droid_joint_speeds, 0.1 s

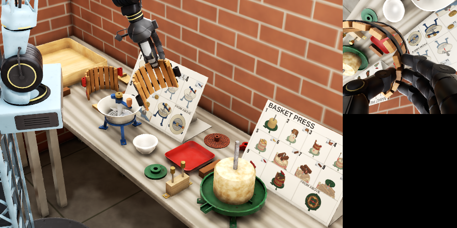R joints -3 4 23 135 -35 30 -24, 531 138 390, 34 -12 -93, 21 98 -5, 5, tips 0 -15 175, 30 9 177, 0 13 178, -30 6 176. Torso joints 594. Base. Camera 278 -1556 1218, 16 83 -53, 98 -18 0

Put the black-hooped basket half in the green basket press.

[0.14, 0.24, -0.24, -0.28, -0.08, 0.12, 0.22, 1.00, 0.000, 0.000, 0.000, 0.000, 0.000, 0.000, 0.000, -0.012, -0.006, 0.000, 0.000, 0.000, 0.000, 0.000, 0.000, 0.00]
